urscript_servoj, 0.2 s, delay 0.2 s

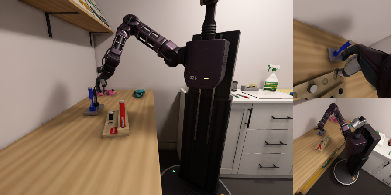R joints -18 131 -18 120 75 -61 136, 345 -470 965, 0 0 -100, -2 -100 0, 33, tips 13 16 105, 20 62 106, 6 62 105, -8 34 55, -18 33 50. Torso joints 648. Base. Camera 806 192 1146, -77 -58 -27, -60 80 0
servoj([-0.3224, 2.2837, -0.3199, 2.0951, 1.3012, -1.0682, 2.3752])
rq_move(149)
set_thumb([0.013, 0.016, 0.105])
set_index([0.020, 0.062, 0.106])
set_middle([0.006, 0.062, 0.105])
set_ring([-0.008, 0.034, 0.055])
set_little([-0.018, 0.033, 0.050])
set_torso([0.648])
set_base([0.000, 0.000, 0.0000])

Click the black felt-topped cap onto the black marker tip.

servoj([-0.5807, 2.2209, -0.1432, 2.2675, 0.9668, -1.1143, 2.6036])
set_thumb([0.012, 0.017, 0.105])
set_index([0.019, 0.062, 0.106])
set_middle([0.005, 0.062, 0.106])
set_base([0.000, 0.000, -0.0002])
